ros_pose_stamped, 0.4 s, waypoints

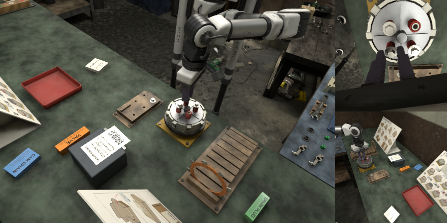R 674 56 119, 0 0 -100, 99 -15 0, 21. Base. Camera 1192 152 610, -64 -20 -74, -36 93 7
pose: {position: {x: 0.6742, y: 0.0555, z: 0.1187}, orientation: {x: 0.759, y: 0.651, z: -0.001, w: 0.001}}
gripper: {position: 0.0208}
base: {forward: 0.0000, left: 0.0000, turn_left: 0.000}

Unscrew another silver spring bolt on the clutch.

pose: {position: {x: 0.6743, y: 0.0559, z: 0.1183}, orientation: {x: 0.975, y: 0.223, z: 0.001, w: -0.001}}
base: {forward: -0.0002, left: 0.0001, turn_left: 0.000}
